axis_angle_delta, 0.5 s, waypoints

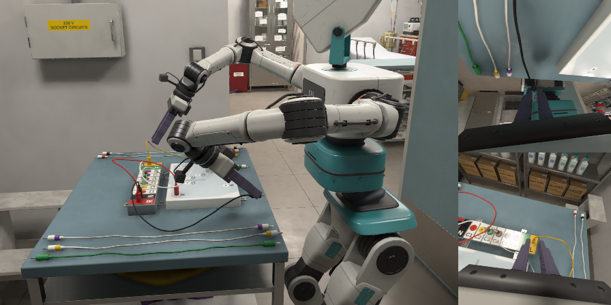R 623 -191 123, 55 2 -83, 6 -100 1, 23. L 353 183 75, -69 -21 -69, 31 -95 -2, 13. Base. Camera 530 1158 523, -11 -94 -32, -99 12 -2

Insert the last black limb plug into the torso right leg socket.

right position: -9.8 -4.0 5.6; rotation: -0.44 0.90 -0.07 18.5
left position: -0.3 -3.0 8.5; rotation: 0.28 -0.85 -0.45 46.0; gripper: 0.0
base: 0.0 0.0 0.0
